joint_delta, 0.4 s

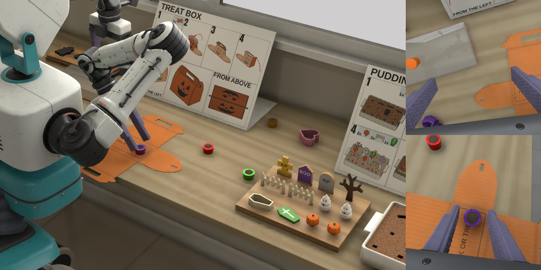R joints 122 7 -111 117 -67 97 -1, 320 -134 40, 9 -55 -83, -99 -16 0, 48. L joints 111 24 -85 92 -70 103 -109, 434 81 145, 0 0 -100, 0 -100 0, 128. Torso joints 221. Base. Camera -741 -1285 1111, 63 54 -56, 65 -76 0

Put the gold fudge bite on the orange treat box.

R597578503470556523411500 L500498500498500501500500 B500500500
